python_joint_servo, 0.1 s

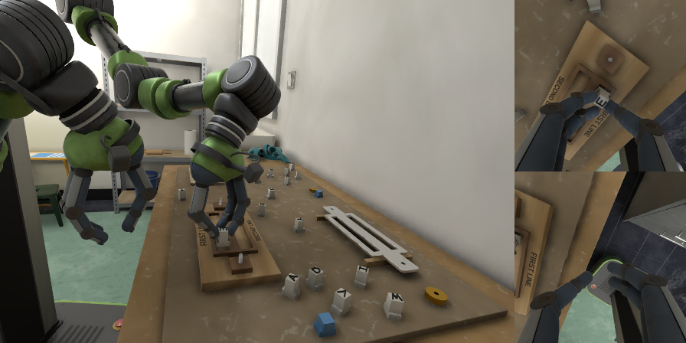R joints 24 -5 134 39 -107 131, 404 -293 895, 0 0 -100, -72 -69 0, 21, tips 0 -19 145, 12 18 146, -12 18 146. L joints -39 49 49 36 -100 89, 549 -230 870, 6 5 -100, -71 -70 -7, 7, tips 0 13 145, 12 -13 147, -12 -8 145. Torso joints 569. Base. Camera 596 -625 1080, 2 96 -27, 100 0 7
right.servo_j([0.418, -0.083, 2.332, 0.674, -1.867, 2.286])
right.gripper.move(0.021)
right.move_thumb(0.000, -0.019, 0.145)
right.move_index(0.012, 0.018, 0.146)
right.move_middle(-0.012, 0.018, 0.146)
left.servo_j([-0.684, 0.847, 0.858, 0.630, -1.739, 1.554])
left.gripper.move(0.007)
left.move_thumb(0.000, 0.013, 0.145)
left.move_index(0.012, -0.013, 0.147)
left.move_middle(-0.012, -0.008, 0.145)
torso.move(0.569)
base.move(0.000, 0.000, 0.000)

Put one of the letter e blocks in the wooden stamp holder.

right.move_thumb(0.000, -0.020, 0.145)
right.move_index(0.012, 0.019, 0.146)
right.move_middle(-0.012, 0.019, 0.146)
left.servo_j([-0.679, 0.844, 0.838, 0.638, -1.722, 1.536])
left.gripper.move(0.000)
left.move_thumb(0.000, 0.011, 0.144)
left.move_index(0.012, -0.007, 0.145)
left.move_middle(-0.012, -0.008, 0.146)
